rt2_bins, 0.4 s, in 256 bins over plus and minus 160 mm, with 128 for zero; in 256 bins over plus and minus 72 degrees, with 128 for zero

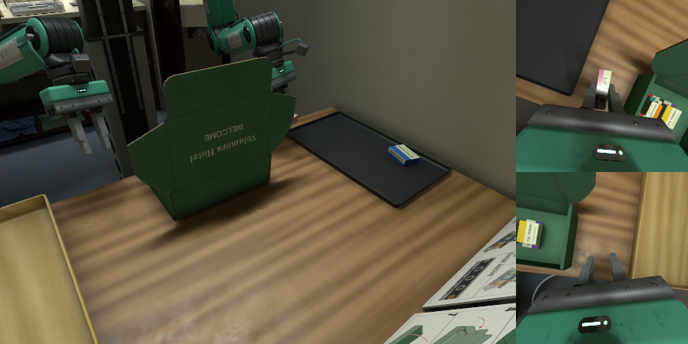R 455 -210 911, 47 0 -88, 31 -94 17, 30. L 501 240 882, 40 10 -91, 26 -97 0, 21. Base. Camera 1086 -279 1279, -64 48 -61, 58 81 4

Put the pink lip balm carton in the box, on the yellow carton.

0 128 128 128 128 128 128 184 127 27 128 128 127 107 220 128 128 128
